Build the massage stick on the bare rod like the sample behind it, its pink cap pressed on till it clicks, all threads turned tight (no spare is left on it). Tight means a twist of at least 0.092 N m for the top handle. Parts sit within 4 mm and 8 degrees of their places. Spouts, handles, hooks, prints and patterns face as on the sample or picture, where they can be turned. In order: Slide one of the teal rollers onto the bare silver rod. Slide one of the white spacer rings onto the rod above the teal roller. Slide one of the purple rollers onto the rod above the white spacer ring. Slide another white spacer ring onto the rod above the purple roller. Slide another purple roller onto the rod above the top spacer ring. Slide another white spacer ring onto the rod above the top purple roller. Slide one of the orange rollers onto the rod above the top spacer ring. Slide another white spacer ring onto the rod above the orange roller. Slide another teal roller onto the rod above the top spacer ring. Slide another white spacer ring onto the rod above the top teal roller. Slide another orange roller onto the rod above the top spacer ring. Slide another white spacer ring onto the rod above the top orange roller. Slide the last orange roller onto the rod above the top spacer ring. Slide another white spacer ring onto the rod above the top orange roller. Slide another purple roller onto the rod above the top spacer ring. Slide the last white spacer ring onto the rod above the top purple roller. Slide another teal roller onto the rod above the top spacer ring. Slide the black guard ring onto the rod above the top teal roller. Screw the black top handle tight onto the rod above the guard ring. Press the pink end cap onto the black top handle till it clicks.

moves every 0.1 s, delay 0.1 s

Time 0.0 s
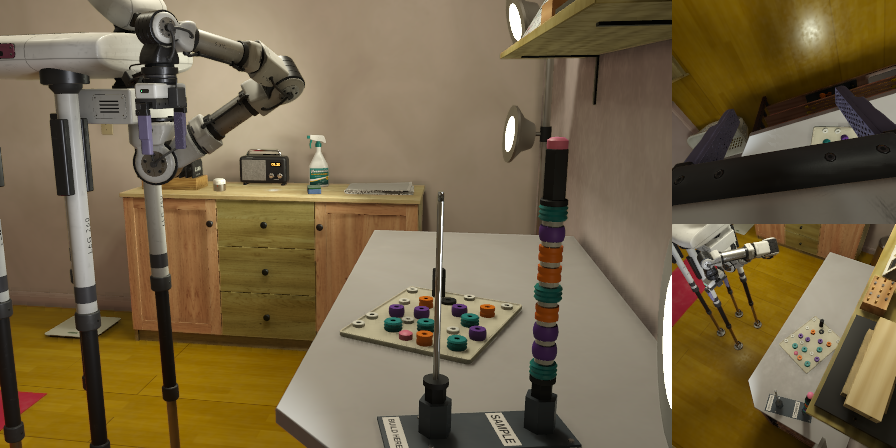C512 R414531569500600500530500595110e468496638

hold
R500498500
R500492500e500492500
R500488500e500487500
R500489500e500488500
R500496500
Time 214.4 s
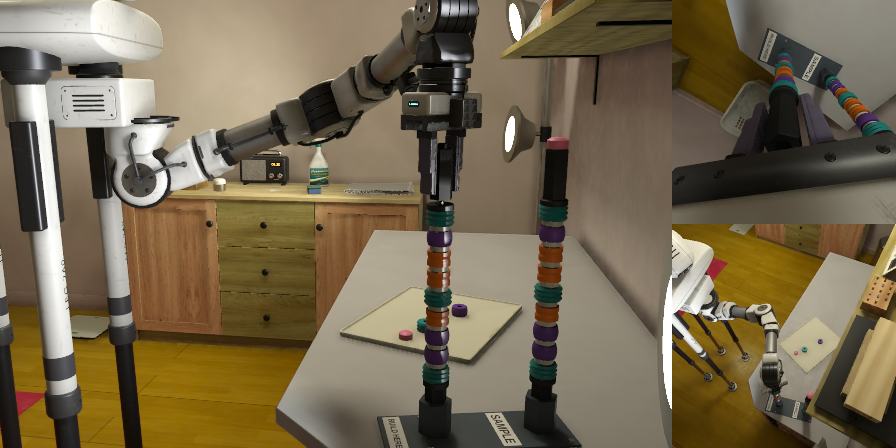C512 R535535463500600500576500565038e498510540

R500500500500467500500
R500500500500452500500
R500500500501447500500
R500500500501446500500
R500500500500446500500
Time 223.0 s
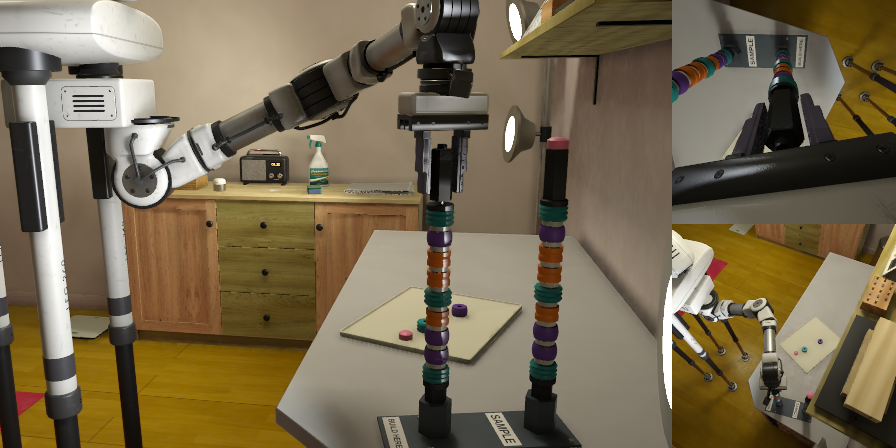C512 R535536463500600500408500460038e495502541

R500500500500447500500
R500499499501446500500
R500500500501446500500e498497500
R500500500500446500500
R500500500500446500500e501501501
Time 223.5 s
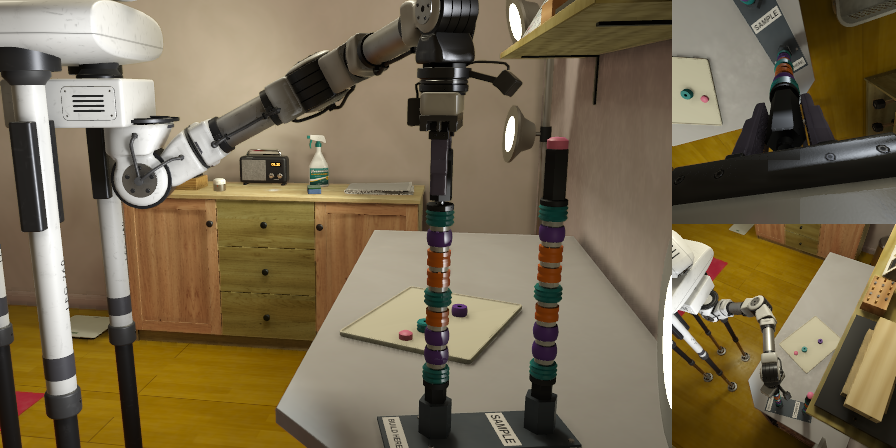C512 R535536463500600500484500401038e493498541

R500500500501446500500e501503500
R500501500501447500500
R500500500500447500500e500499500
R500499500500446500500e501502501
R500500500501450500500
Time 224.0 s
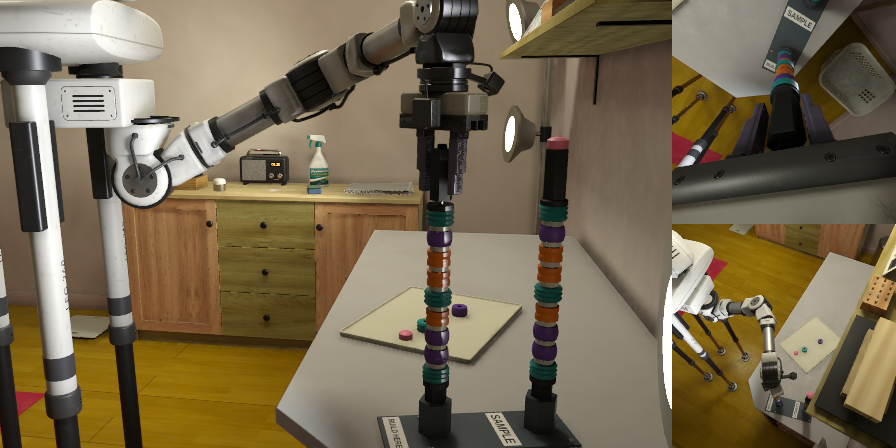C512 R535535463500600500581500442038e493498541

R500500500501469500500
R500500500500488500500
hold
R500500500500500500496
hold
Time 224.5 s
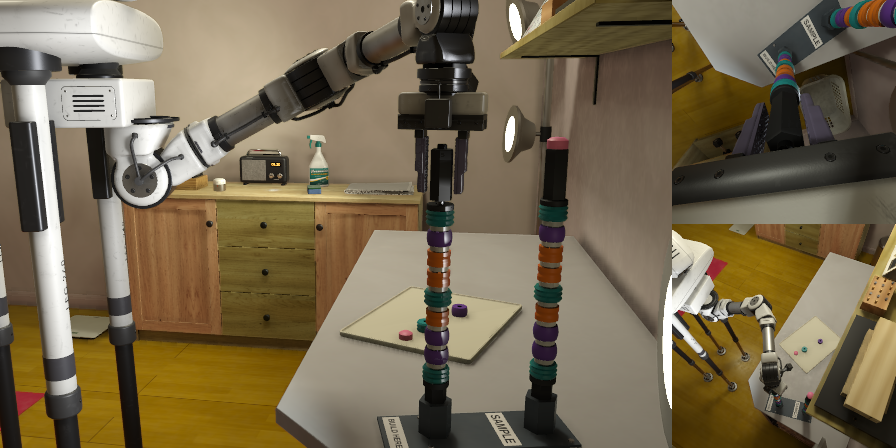C512 R535536463500600500595500467038e492497541

hold
hold
R500500500500500500496
hold
R500500500500500500496
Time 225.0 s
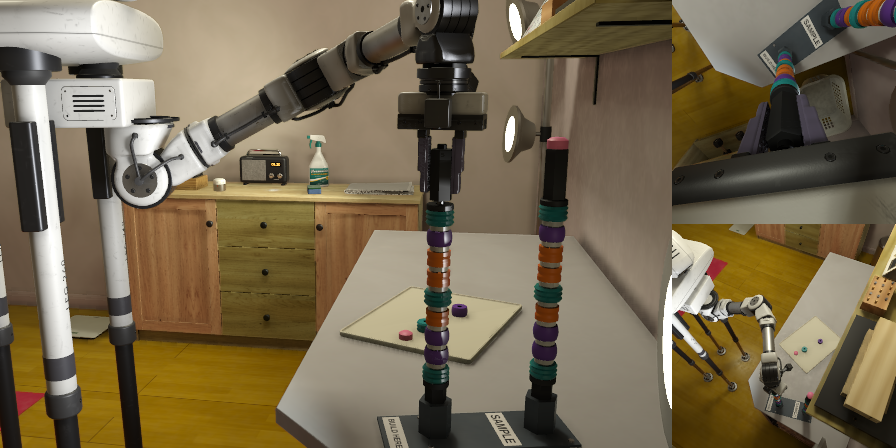C512 R535535463500600500594500467030e492497541

hold
R500500501500500500496
hold
R500500500500504500500
R500500500500523500500
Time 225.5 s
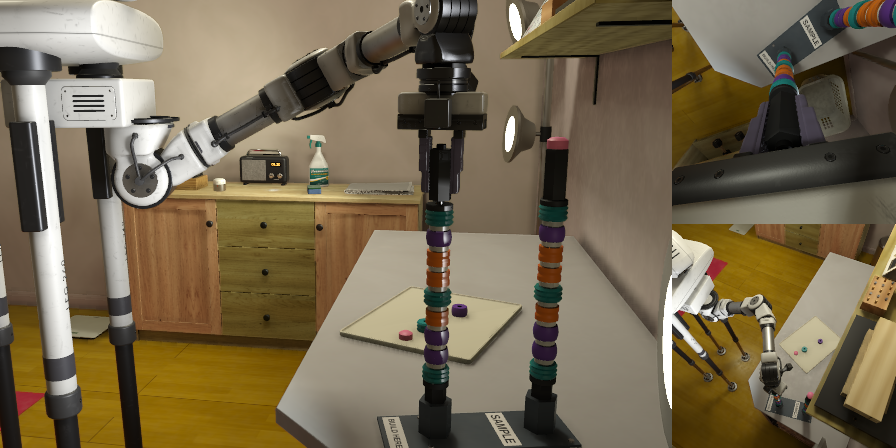C512 R535535463501600500594499465027e492497541

R499500500500543500500
R499500500500552500500
R500500500500553501500
R500500500500553501500
R499500500500554501500
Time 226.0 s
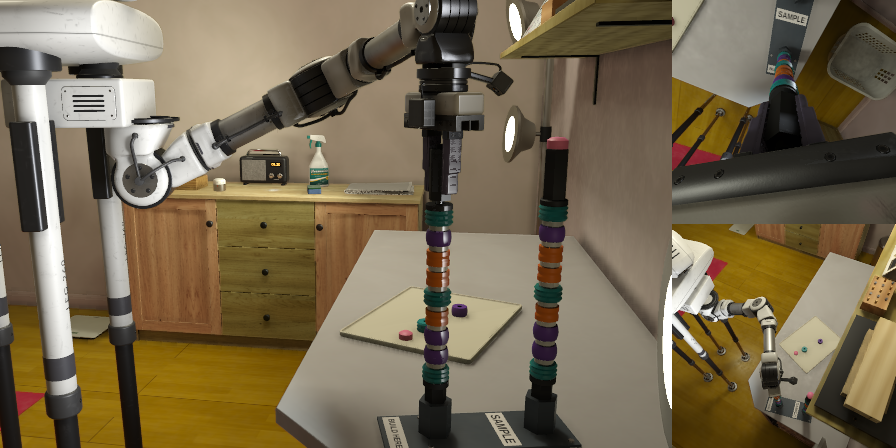C512 R535535463501600500540500408027e494501541

R499500500500554501500
R499500500500554501500
R499500500500554501500
R499500500500554501500
R499500500500554501500
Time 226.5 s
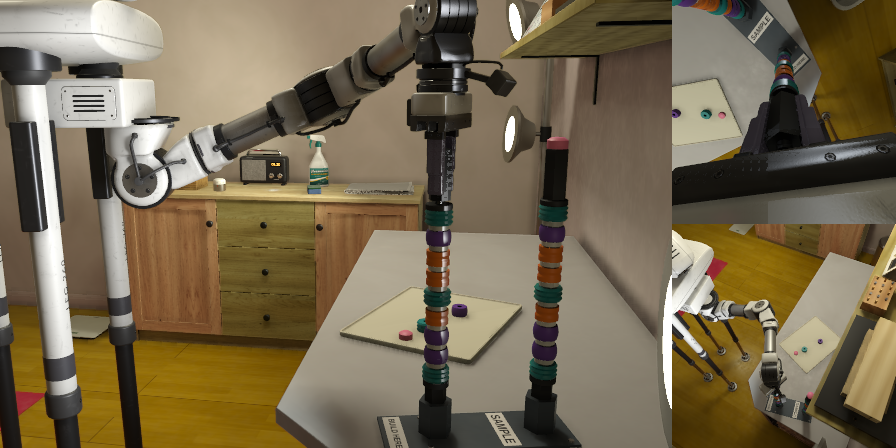C512 R535536463501600500443500418027e496505541

R499500500500554501500
R499500501500553501500
R500500501500553501500
R500500501501554501500
R499500500501554501500
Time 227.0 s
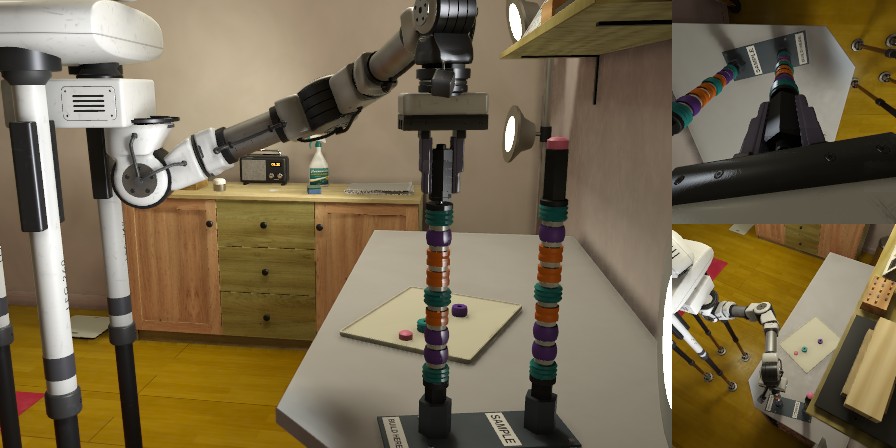C512 R535536463501600499400501504027e497508541

R499500500501554501500e499499498
R500500501500554501500
R500500501500553501500
R500500500501553501500
R499500500501554501500e499498498
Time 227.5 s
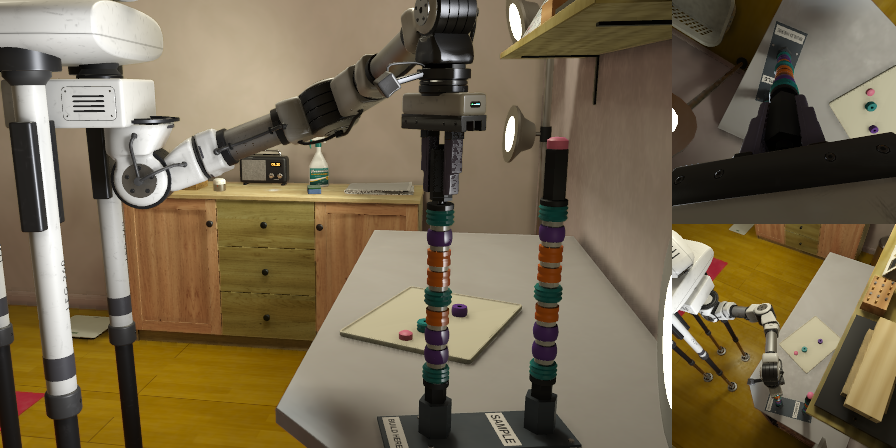C512 R535536463501600499449501586027e498509540

R499499501500554501500e497492502
R499499501500554501500
R500499500501554501500
R500499500501554501500
R499499500500550500500
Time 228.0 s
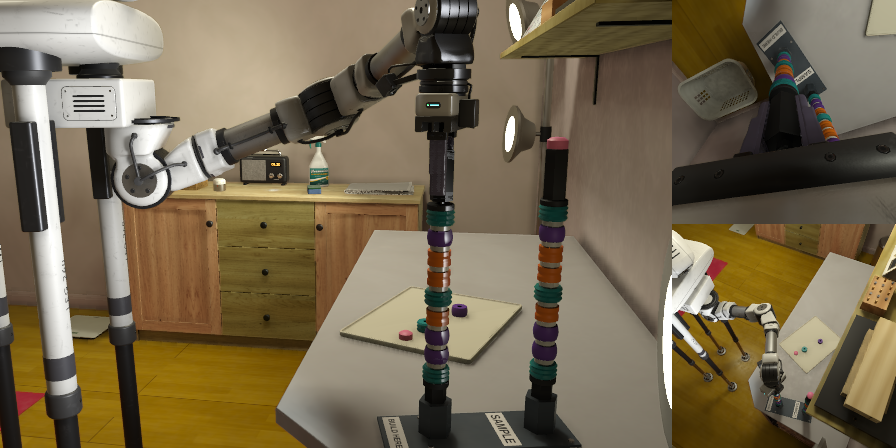C512 R535536463501600500546500589027e498509540

R499499501500531500500
R499499501501511501500
R499499500501502501500
hold
R500499501500500501511
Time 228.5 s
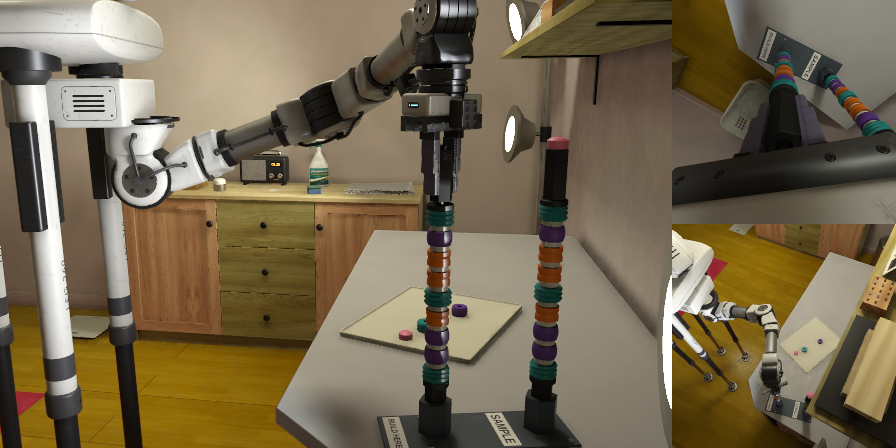C512 R535536463501600500576500565027e498510540

hold
hold
R499499500
hold
hold
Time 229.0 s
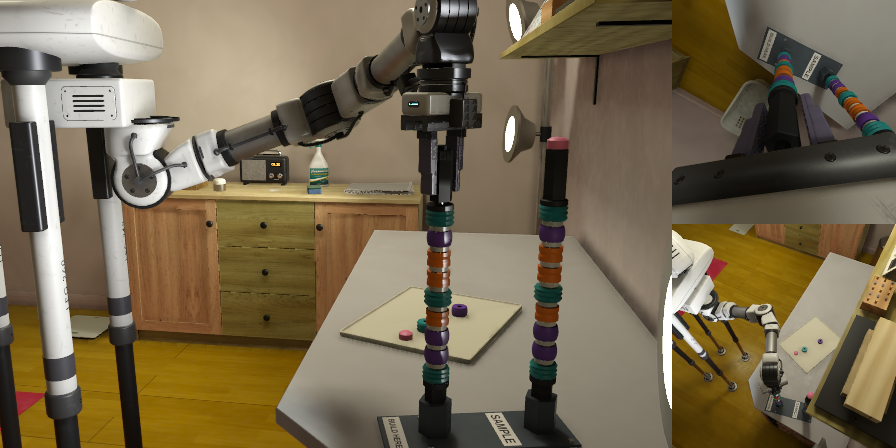C512 R535535463500600500576500565038e498510540

R500501500501496500500
R500501500501478500500
R500500500500458500500
R500499500500448500500
R500499500500446500500
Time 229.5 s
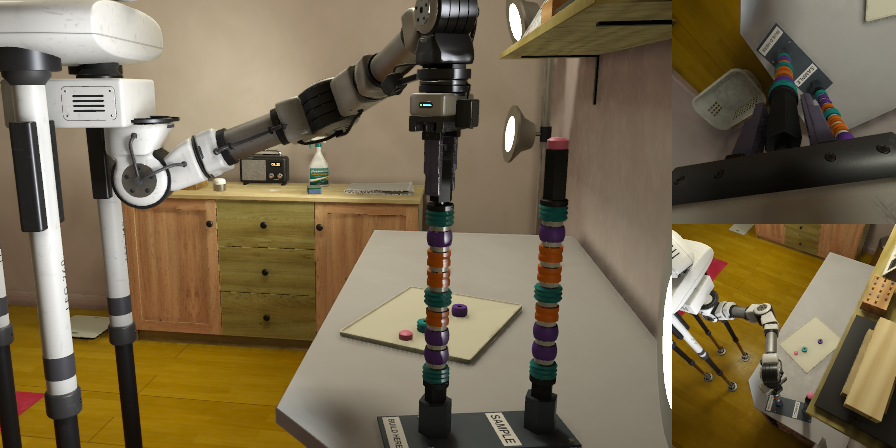C512 R535535463500600500533500594038e497509540

R500500500500446500500
R500500500501446500500
R500500500501446500500
R500500500500446500500
R500500500500447500500
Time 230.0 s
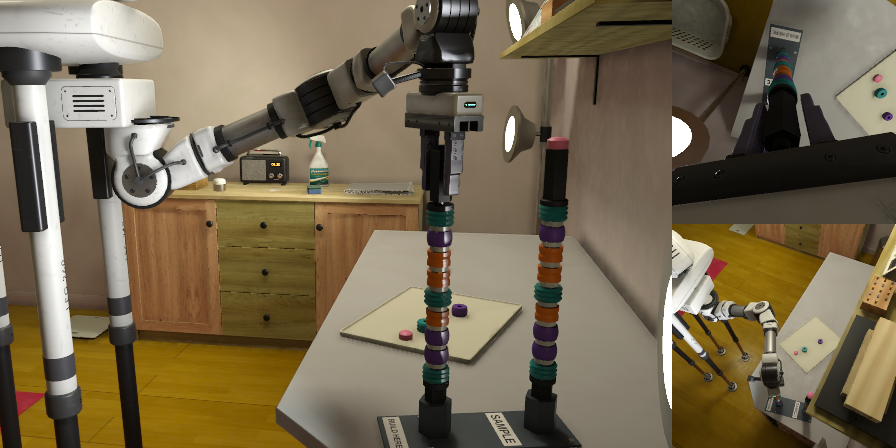C512 R535535463500600501446500584038e496506540

R500500500500447500500
R500500500500446500500
R500500500500446500500
R500500500500446500500
R500500500501446500500
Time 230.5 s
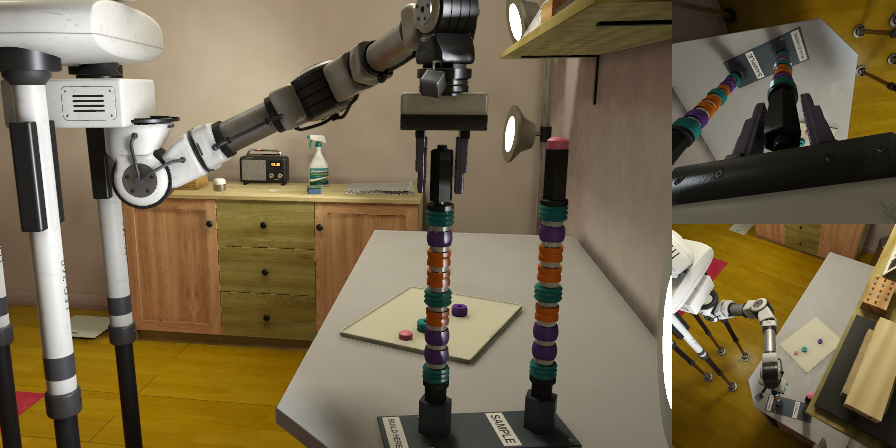C512 R535536463500600500400500499038e495502541

R500500500501446500500
R500500499500447500500
R500499500500447500500
R500500500500446500500e500499501
R500500500501446500500
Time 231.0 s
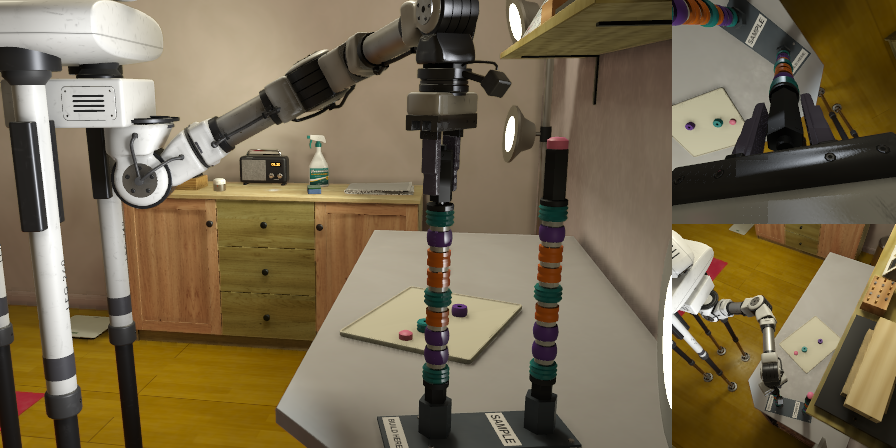C512 R535535463500600500456499410038e493498541

R500500500501446500500e501502500
R500499500500446499500e501503501
R500500500500446500500
R500500500500447500500e500499500
R500500500501447500500e501501500
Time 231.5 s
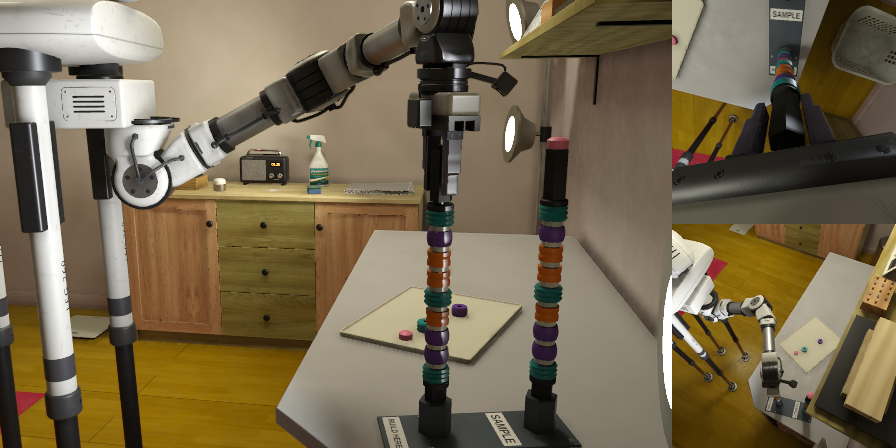C512 R535535463500600500544500410038e493498541

R500501500501446500500
R500500500500450500500e501502500
R500499500500469500500
R500500501500488500500
R500500500
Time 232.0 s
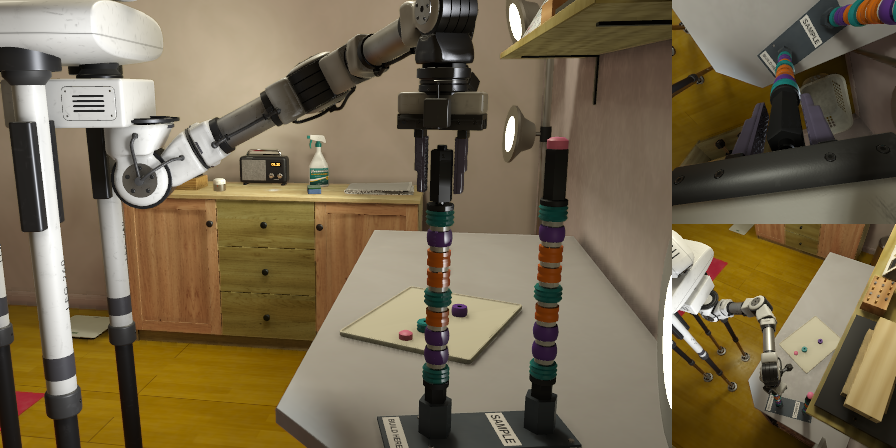C512 R535535463500600500594500466038e493499541

R500500500500500500496
hold
hold
R500500500500501500496
hold
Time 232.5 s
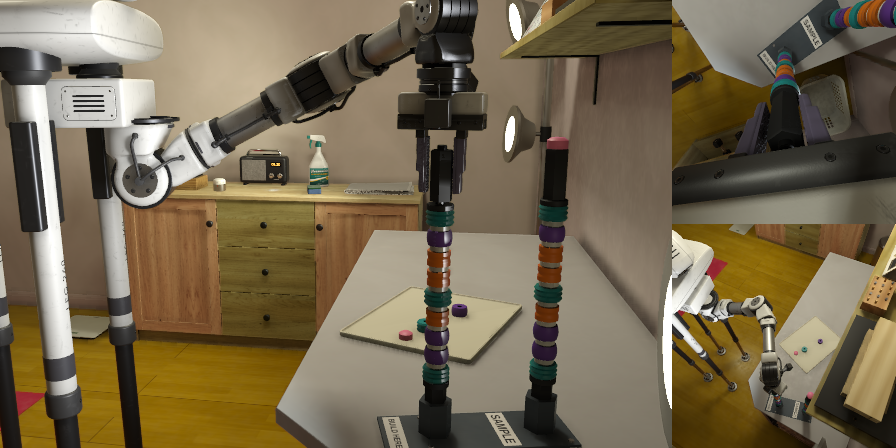C512 R535535463500600500594500467030e493499541

R500500500500500500496
hold
R500500500500500500496
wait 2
R500500500500504500500
R500500500500522500500
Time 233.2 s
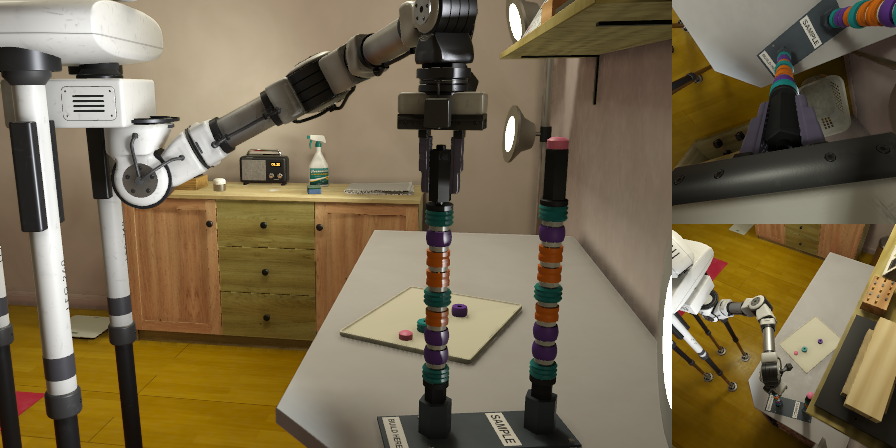C512 R535535463501600500594499466027e493499541

R499500500500542501500
R499500500500551501500
R499500500500553500500
R499500500500554501500
R499500500500554501500
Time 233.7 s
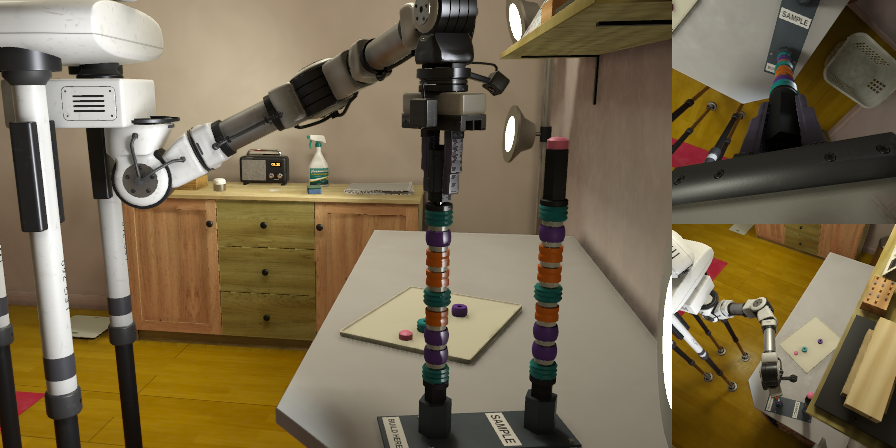C512 R535535463501600500540499408027e495503541

R499500500500553501500
R499500500500553501500
R499500500500554501500
R499500500500554501500
R500500500500553501500
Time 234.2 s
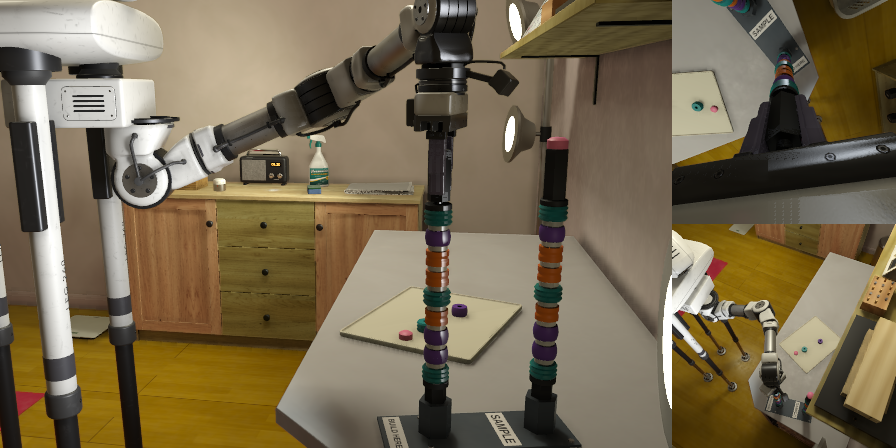C512 R535535463501600500453500412027e496506541

R500500501500553501500
R499500501500554501500
R499500501500554501500
R500500500500555501496
R499500500499552501500e500498500
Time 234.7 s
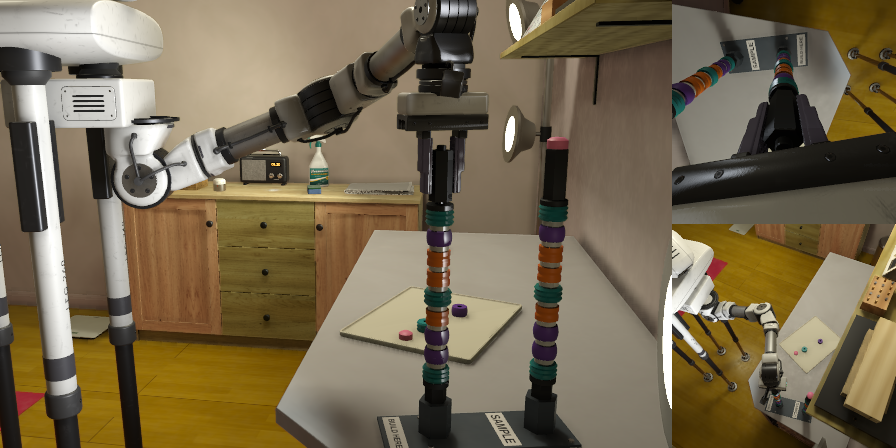C512 R535536463501600500400501490031e497509540

R499500499499534501496
R498500499499514501496
R498500499499504501506
R499500499
hold
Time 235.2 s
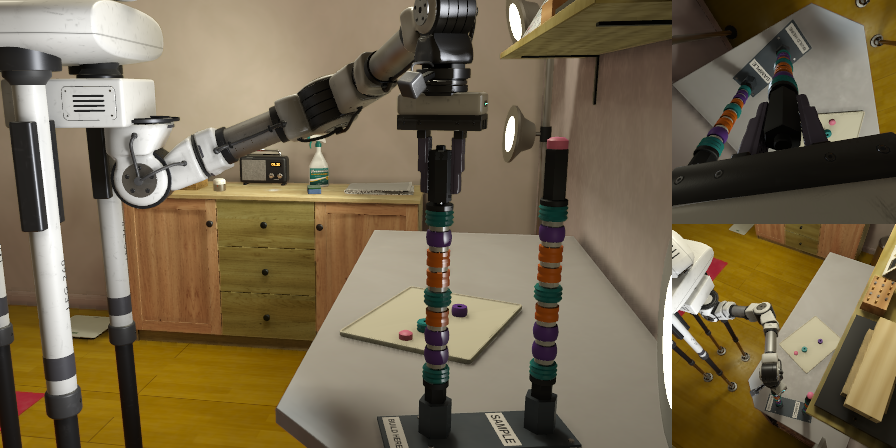C512 R535536464501600500408501539030e497508540

hold
R499500499500500501506
hold
hold
R499500500499500501515
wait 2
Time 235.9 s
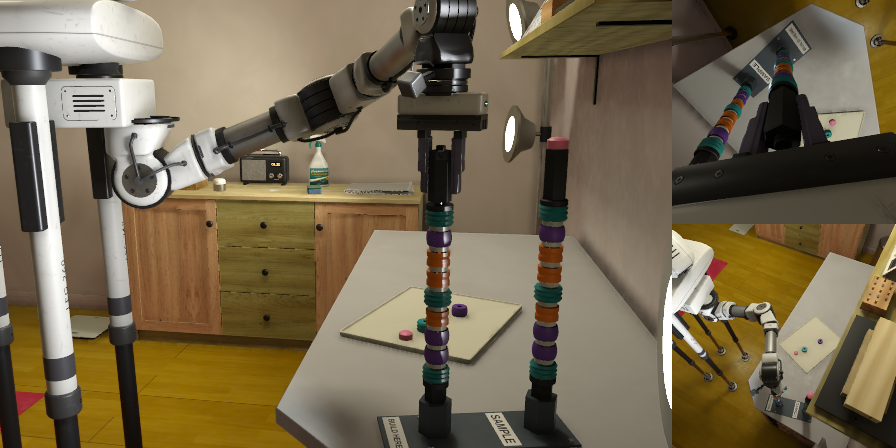C512 R535536464501600500408501539029e497508540

hold
hold
hold
R500500500500498501500
R500500500500493500500
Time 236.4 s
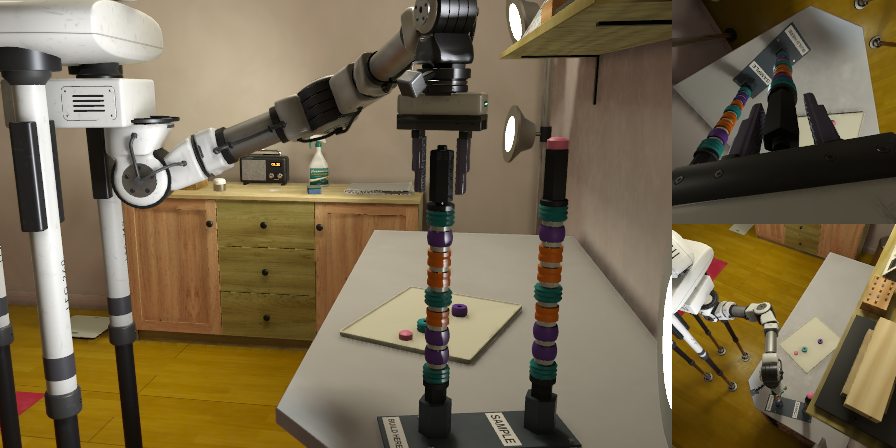C512 R535536463500600500408500539044e497508540

R500500500500488500500
R500500500500491500500
R500500500
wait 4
R501501500
hold
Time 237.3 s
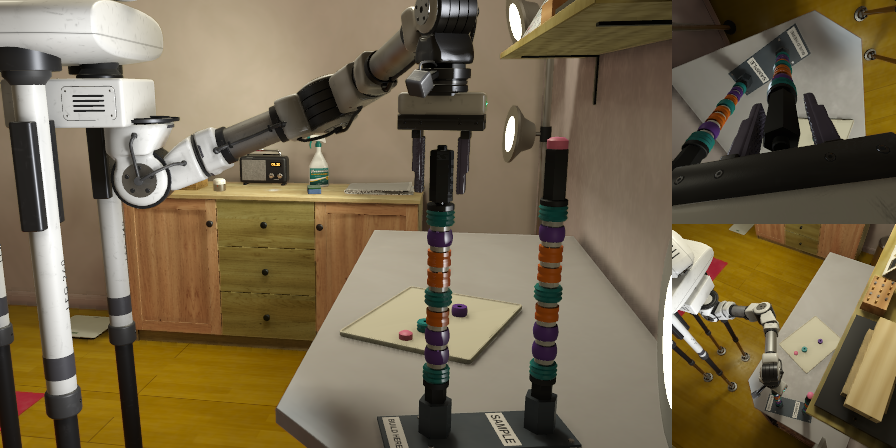C512 R535536463500600500404500528044e497508540

hold
hold
R501500506
R504499514
R508499527
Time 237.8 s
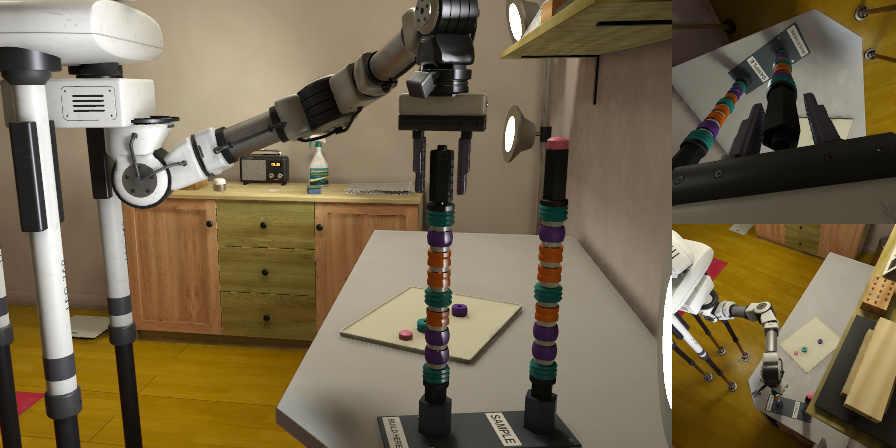C512 R536536465500600500404500528044e497508541

R510499538
R511502544
R509506545500498500491
R505513539496487499500
R501520532491476498500
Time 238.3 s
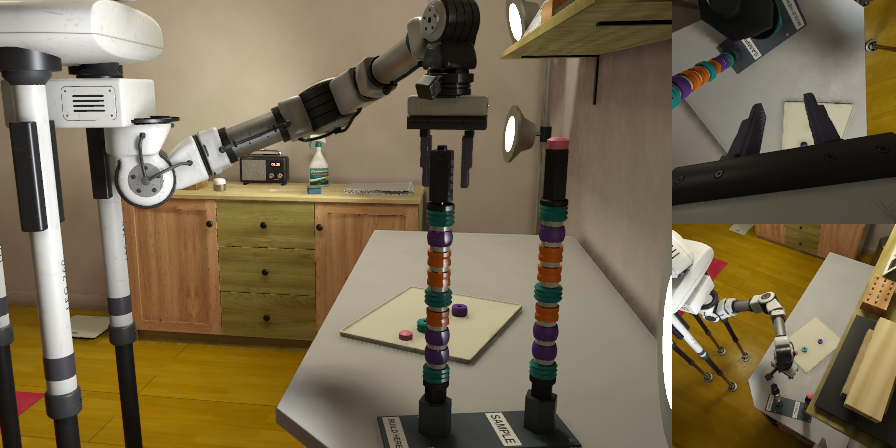C512 R541538488501600497402502520044e496510563

R498528529489471497500
R497532529488469497500
R497534530488469497500
R497534531488469496500
R497534531488469496500
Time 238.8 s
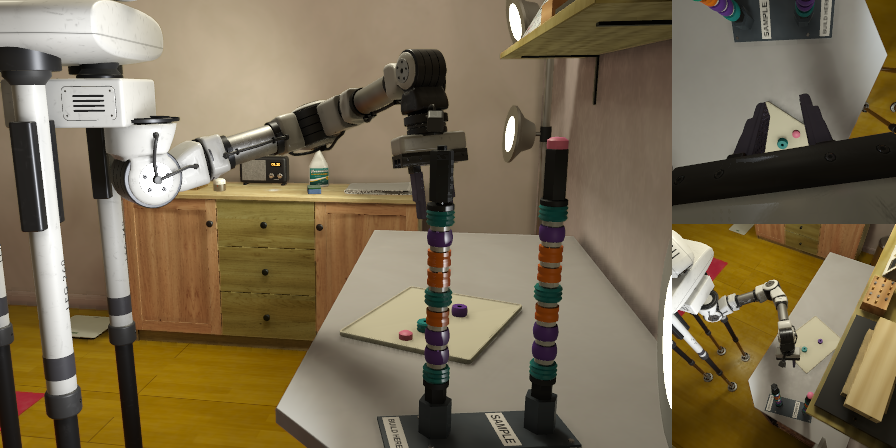C512 R540554502512597481405506469035e489520586

R497533531488469497500e473530542
R497534531488471496500
R498536533489475495500
R498539537490481492500
R497543541491487488500
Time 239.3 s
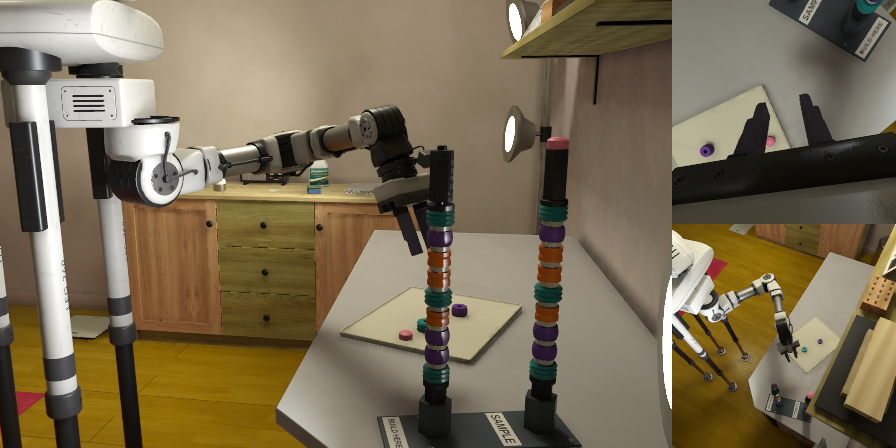C512 R539573520534590471434501425035e473536610

R496545543491489487500
R496544543491489486500
R496543541490489485500
R497541537491489486500
R497538527494493491500
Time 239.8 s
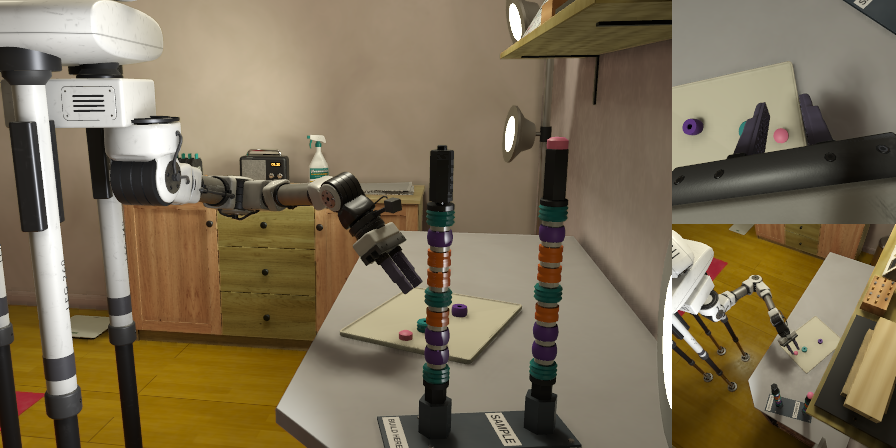C512 R537598544564569466454500411035e433569626

R498535517
R499528509
R499519503
R500512501
R500507501
